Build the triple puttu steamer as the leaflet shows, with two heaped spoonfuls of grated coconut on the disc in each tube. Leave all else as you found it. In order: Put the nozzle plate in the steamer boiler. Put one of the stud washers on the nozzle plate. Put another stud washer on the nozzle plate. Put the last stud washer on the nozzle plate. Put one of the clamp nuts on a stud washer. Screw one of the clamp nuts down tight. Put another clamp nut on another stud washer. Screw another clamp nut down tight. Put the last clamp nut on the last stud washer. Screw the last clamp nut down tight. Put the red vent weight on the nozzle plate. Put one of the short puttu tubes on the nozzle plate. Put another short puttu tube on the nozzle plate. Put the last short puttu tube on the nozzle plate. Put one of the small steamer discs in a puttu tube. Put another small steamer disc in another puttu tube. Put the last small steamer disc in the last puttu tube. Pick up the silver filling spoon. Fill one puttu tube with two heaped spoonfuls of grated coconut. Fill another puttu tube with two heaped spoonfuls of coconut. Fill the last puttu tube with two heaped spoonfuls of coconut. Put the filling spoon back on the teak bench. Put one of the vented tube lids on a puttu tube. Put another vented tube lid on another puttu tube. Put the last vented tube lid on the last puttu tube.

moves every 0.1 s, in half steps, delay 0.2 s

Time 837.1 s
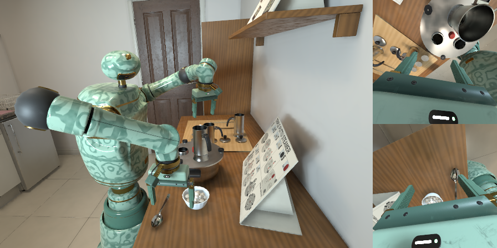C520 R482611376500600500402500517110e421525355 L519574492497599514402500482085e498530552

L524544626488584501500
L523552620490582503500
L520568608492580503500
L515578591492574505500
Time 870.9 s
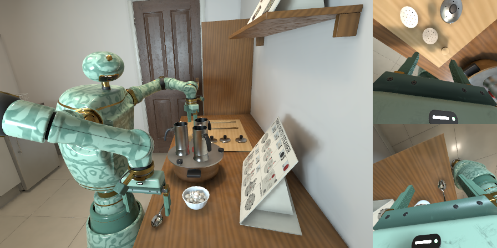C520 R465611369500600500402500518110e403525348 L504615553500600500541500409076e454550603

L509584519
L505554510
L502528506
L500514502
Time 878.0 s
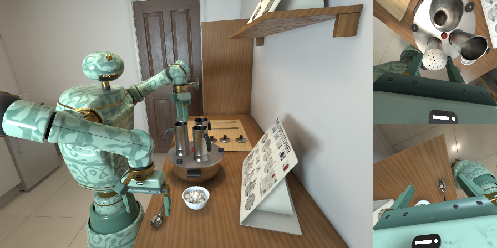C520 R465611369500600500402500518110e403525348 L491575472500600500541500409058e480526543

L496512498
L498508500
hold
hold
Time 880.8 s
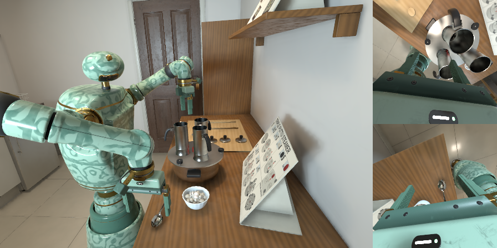C520 R465611369500600500402500518110e403525348 L497572498500600499541499409076e474526569

L515550616
L515554616
L515556614
L515560612
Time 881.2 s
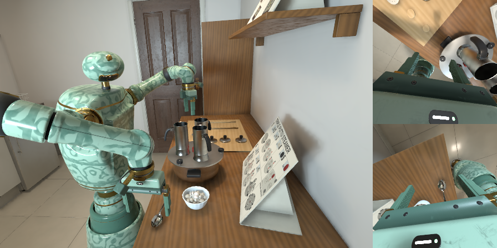C520 R465611369500600500402500518110e403525348 L501583526500600499541499409076e465534588

L515564610
L514568607
L514572605
L514576601
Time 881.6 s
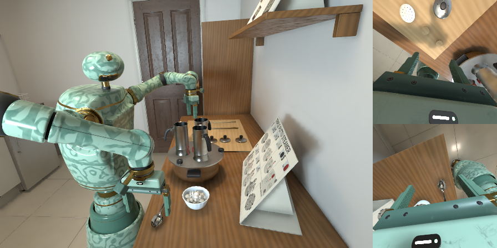C520 R465611369500600500402500518110e403525348 L504595547500600499541500409076e454543601

L512582595
L513588589
L510592575
L507594561
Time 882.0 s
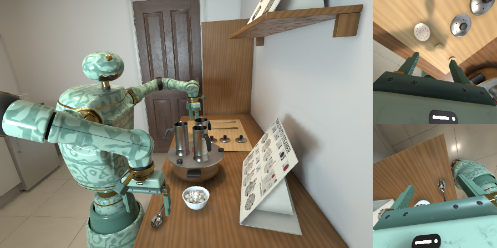C520 R465611369500600500402500518110e403525348 L506612567499600500541500409076e446552608

L505574537500500498500
L504550520
L503526508
L500512502
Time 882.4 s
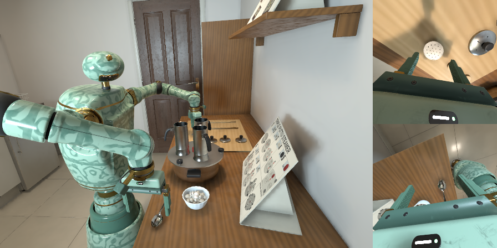C520 R465611369500600500402500518110e403525348 L508630579500600500541500409076e445557609

L500504500
hold
hold
hold
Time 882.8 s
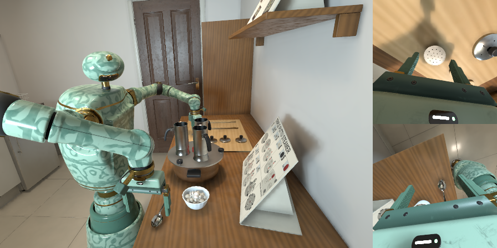C520 R465611369500600500402500518110e403525348 L508632580500600500541500409076e445557609

hold
L498512500
L496526498
L498528498
L498522500
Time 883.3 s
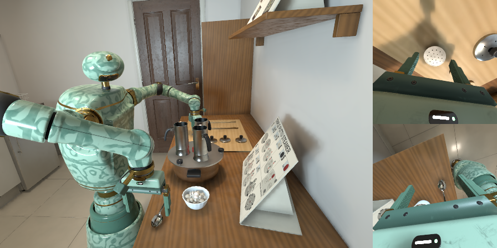C520 R465611369500600500402500518110e403525348 L508635579500600500541500409076e446558608

L500514500
L498506500
L500502500
hold
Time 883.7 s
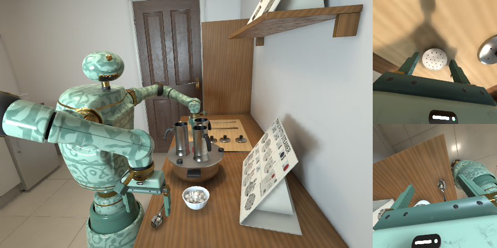C520 R465611369500600500402500518110e403525348 L508639579500600500541500409076e446559608

hold
L498498500500500500460
L498498500500500500460
L500500502500500500460
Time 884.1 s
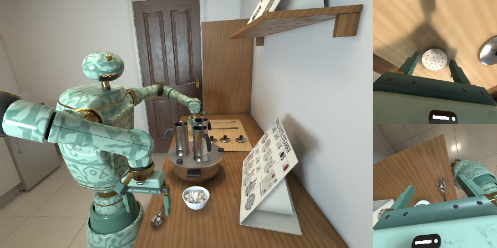C520 R465611369500600500402500518110e403525348 L508639579500600500541500409060e446559608

L500500502500500500490
L498500500500500500490
L498500500500500500490
hold
hold
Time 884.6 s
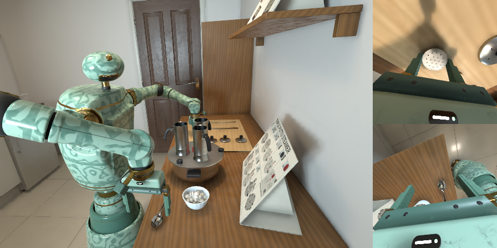C520 R465611369500600500402500518110e403525348 L508639579500600500541500409058e446559608

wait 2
L500484500
L500464498
L501440488
L502418476
L505402456
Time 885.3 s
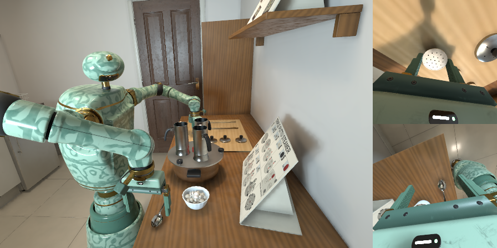C520 R465611369500600500402500518110e403525348 L508630578500600500541500409058e445558609

L507398436e525460484
L508400420e538454473
L507408414
L507416408
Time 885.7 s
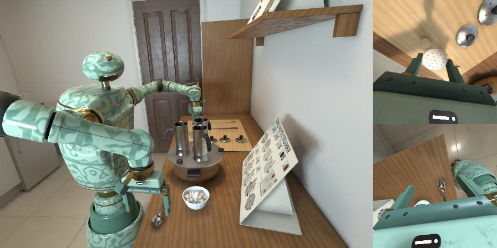C520 R465611369500600500402500518110e403525348 L509611566500600500541500409058e449550606

L508420402
L508424396
L508428394
L508432394
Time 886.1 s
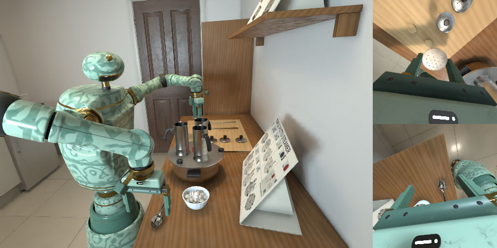C520 R465611369500600500402500518110e403525348 L511594545500600500541500409058e460541596

L509438392
L509442390
L509444386
L509450384
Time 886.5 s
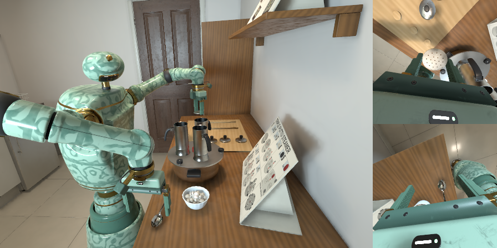C520 R465611369500600500402500518110e403525348 L514578519500600500541500409058e471532579

L509456384
L509466384
L509480390
L506502420
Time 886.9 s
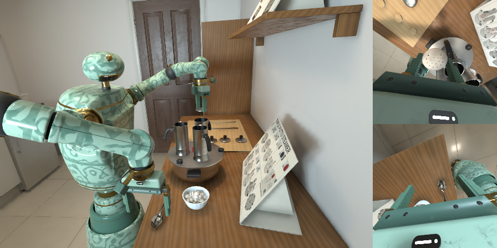C520 R465611369500600500402500518110e403525348 L516570495500600500541500409058e477525557

L504516454
L504516480
L501510492
hold
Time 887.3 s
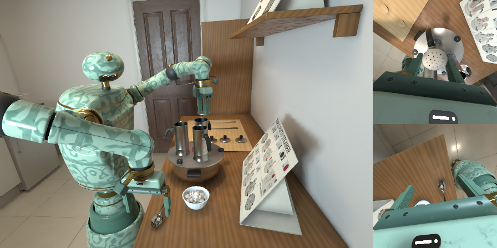C520 R465611369500600500402500518110e403525348 L517572485500600500541500409058e480526546

hold
hold
hold
hold
hold
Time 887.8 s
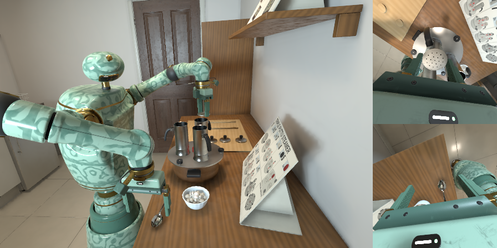C520 R465611369500600500402500518110e403525348 L517573485500600500541500409058e480527546

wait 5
L492506495
L485512491
L481516490
L485516493
L492516497
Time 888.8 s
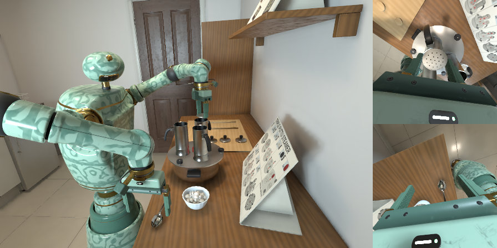C520 R465611369500600500402500518110e403525348 L514575483500600500541500409058e480528547

L496514500
L498508500
hold
hold
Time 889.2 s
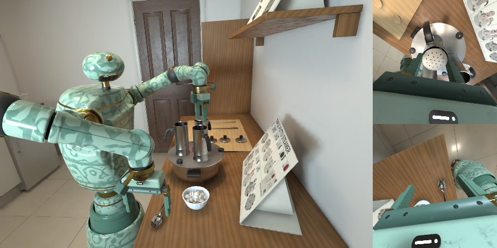C520 R465611369500600500402500518110e403525348 L514578483500600500541500409058e481529547

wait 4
L500500502
hold
L500498502
L500498502
hold
hold
hold
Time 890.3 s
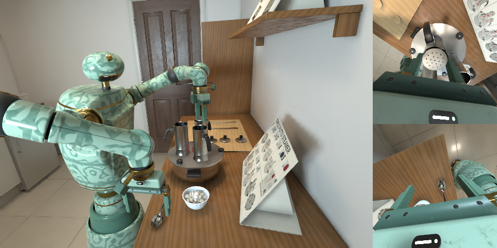C520 R465611369500600500402500518110e403525348 L514578483500600500541500409058e481529547

hold
L498498500
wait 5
L498500500500500500512
hold
hold
hold
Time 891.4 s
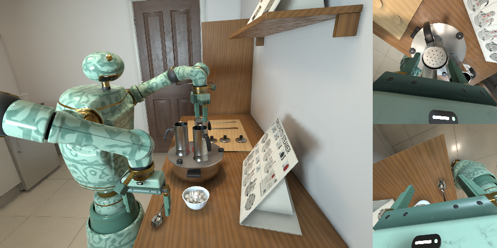C520 R465611369500600500402500518110e403525348 L514578483500600500541500409070e481529547

L504492502
L513480507
L519470510
L519470510
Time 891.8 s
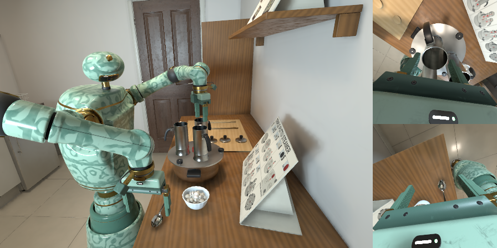C520 R465611369500600500402500518110e403525348 L515576484500600500541500409070e481529547

L514478505
L506490502
hold
L500498502
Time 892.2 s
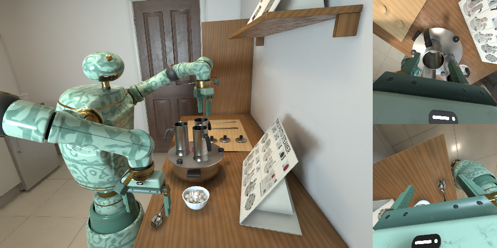C520 R465611369500600500402500518110e403525348 L518572485500600500541500409070e480526545

hold
hold
hold
L500494524
L502488550500500500470
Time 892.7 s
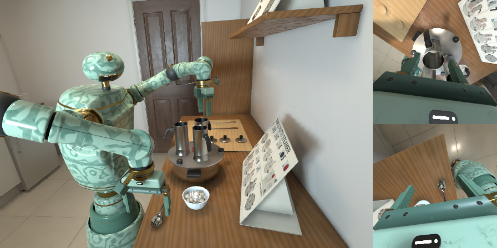C520 R465611369500600500402500518110e403525348 L518572485500600500541500409070e480526545

L504492581
L504504601
L505514611
L505522611
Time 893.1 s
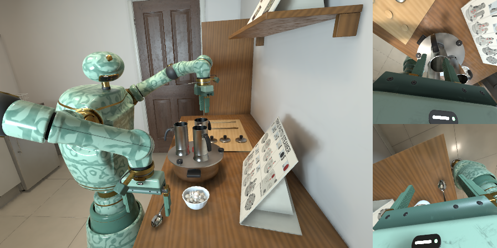C520 R465611369500600500402500518110e403525348 L519571500500600499541499409040e477526559

L504530607
L504540603
L504552597
L505562591
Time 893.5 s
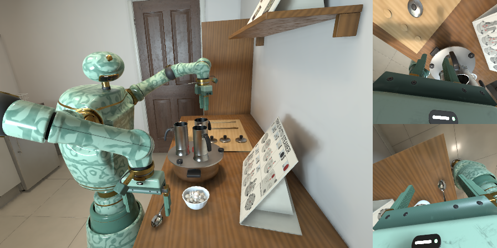C520 R465611369500600500402500518110e403525348 L520578523500600499541499409040e471530576

L504576575
L502584556
L501572534
L501552518
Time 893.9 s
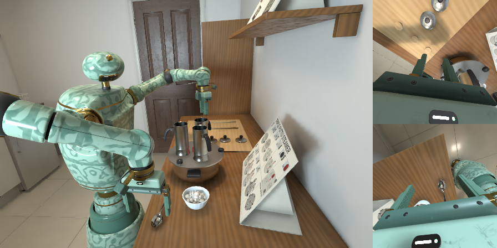C520 R465611369500600500402500518110e403525348 L521594539500600499541500409040e467539588

L500528506
L498510502
hold
hold
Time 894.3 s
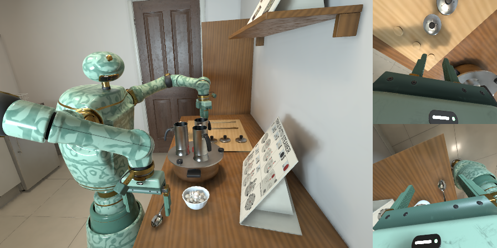C520 R465611369500600500402500518110e403525348 L521601542500600500541500409040e467543589

hold
hold
L500498500
hold
L500498500
L500498500
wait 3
R498498498
R494498494500502500500
R491496489500504500500e484506497
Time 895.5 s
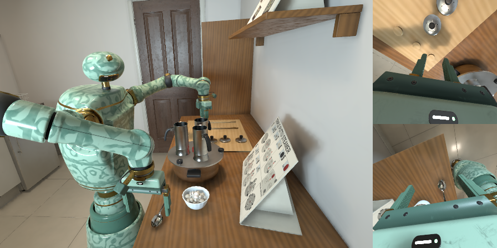C520 R465611369500600500402500518110e403525348 L521601542500600500541500409040e467542589

R489496485500506498500e478510494
R487496481498506498500e474512494
R484496479498508498500e472514494
R481498480500508500500e467520491
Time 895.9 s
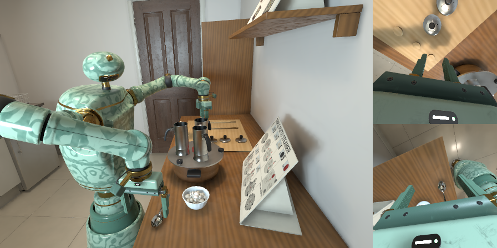C520 R464610366501600500402501521110e399526347 L521601542500600500541500409040e467542589

R481498480502508500500e469524491
R481500480502510500500e467528491
R481502482502510498500e467532491
R481506488504508498500e469536491
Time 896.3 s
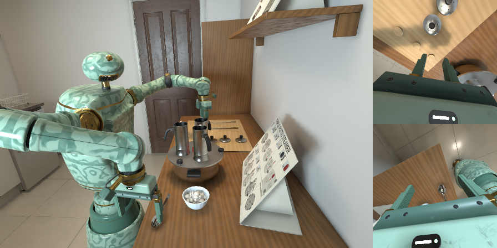C520 R460610362502600501404501527110e392531346 L521601542500600500541500409040e467542589

R482508495504506500500e477538492
R488512499506504500500e481546490
R492512503506502500500e485550491
R495512508506502500500e491548491
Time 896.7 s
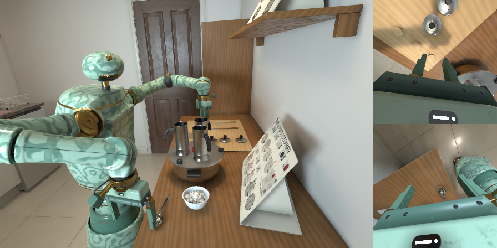C520 R457612360503600505405501533110e386540344 L521601542500600500541500409040e467542589

R499512512504500500500e499548492
R505510514504496500500e507546493
R509508517504494500500e509544493
R511506517502494500500e513540493
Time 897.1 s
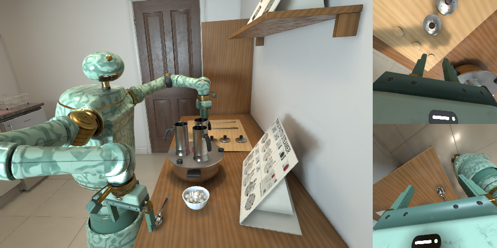C520 R456615362503600509405500532110e385550342 L521601542500600500541500409040e467542589

R513502517500494502500e521534494
R515498517500492502500e523524494
R515498517498492502500e525518494
R517494513496492500500e524514496
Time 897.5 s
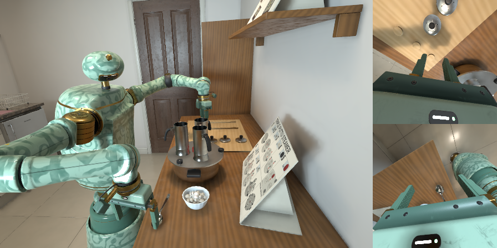C520 R459615366501600509404499527110e389557341 L521601542500600500541500409040e467543589

R515492511496494500500e524512498 Le498502500
R513490509496494502500
R511490507494494502500
R510490505494494500500
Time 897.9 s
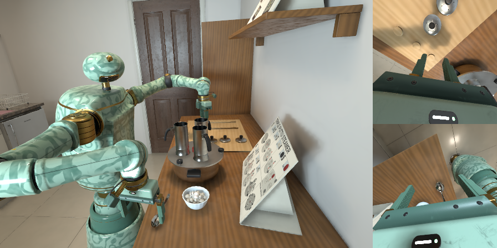C520 R463614368500600506403499522110e394560340 L521601542500600500541500409040e467543589

R508490503494496500500
R508490503494496500500
R506492502
R504492500498498500500
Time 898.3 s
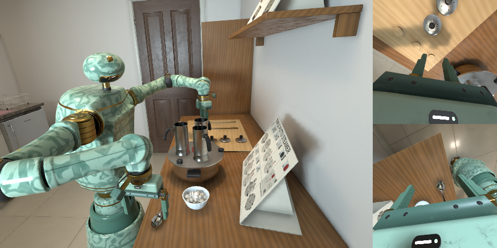C520 R465612369500600502402500519110e398559340 L521601542500600500541500409040e467543589

R502494500498498500500
hold
hold
hold
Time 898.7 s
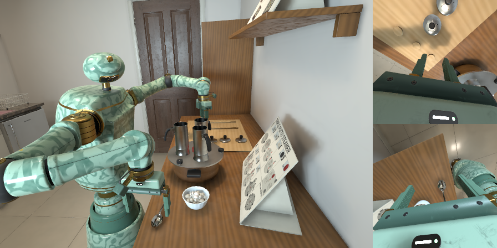C520 R465611369500600500402500518110e399559340 L521601542500600500541500409040e467543589

B501504498
B502513494
B503526488
B505539482
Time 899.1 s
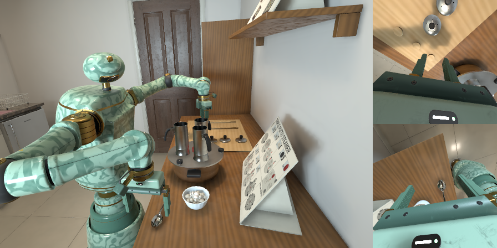C520 R465611370500600501402500518110e399559342 L522601542500600500541500409040e468543591

B507550477
B509557474
B510560472
B510562470
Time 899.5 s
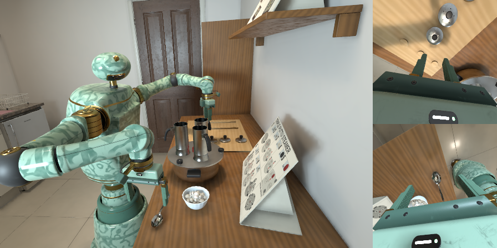C520 R462611388500600500403500525110e394559361 L532601555500600500534500406040e480543605

B509560471
B508556474
B507548478
B506538483
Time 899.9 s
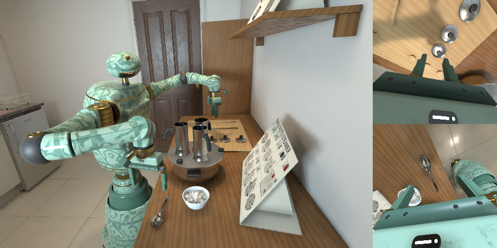C520 R461611406500600500406500533110e391559386 L543601568500600500526500403040e496543621

B504525489
B502512494
hold
hold
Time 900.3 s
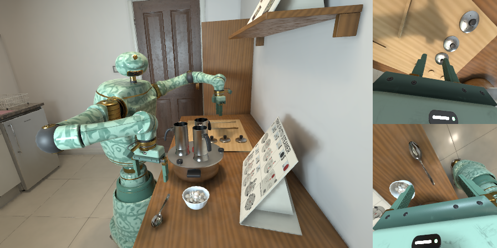C520 R461611413500600500407500536110e390559397 L548601572500600500523500403040e504543628

hold
hold
hold
R500508500e502506500 L500508500e502512500
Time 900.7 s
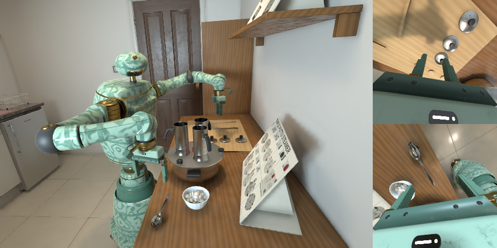C520 R461611412500600500407500536110e390559397 L548601572500600500523500403040e504543628

R500526500e502520498 L500526498e508530503
R500542500e502530498 L502544500500500502500e510546505
R502546500e502532498 L502548500e511548507
R500536500e500528498 L500536500e509540507
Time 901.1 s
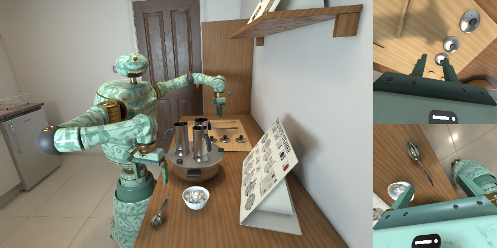C520 R461618412500600500407500536110e390563397 L549608571499600500523500403040e505548629

R498530500e498524500 L498528500e507536507
R498524500e498518502 L498522502500500498500e507534509
R498514500e498508502 L496512502e505530510
R498502502e498472504
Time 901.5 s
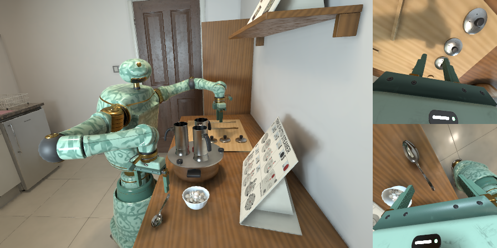C520 R461624412500600500407500536110e390568397 L548614571500600500523500403040e507557630

Re500466504 Le500500500
hold
hold
hold
